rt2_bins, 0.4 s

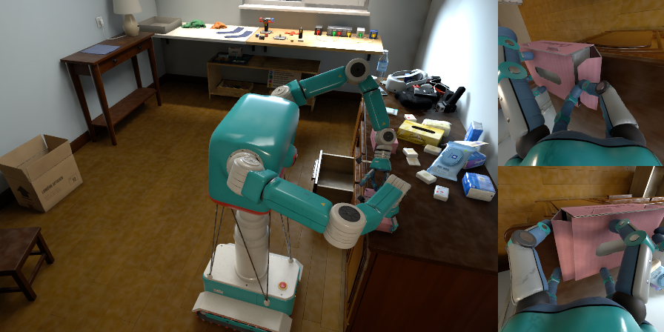R 509 -34 59, 0 37 -93, 70 67 26, 99, tips 0 -56 123, 57 0 123, 0 56 122, -56 0 123. L 498 122 69, 4 -57 -82, -67 59 -44, 0, tips 0 4 123, 94 0 110, 0 -6 123, -59 0 124. Base. Camera 299 -1031 924, -24 78 -58, 96 29 0

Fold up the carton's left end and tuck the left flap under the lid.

0 128 128 128 128 128 128 63 128 128 128 127 128 129 128 128 130 128 128 128 129 128 127 96 140 134 254 128 129 128 128 128 128 128 127 128 128 128 128 128 128 128
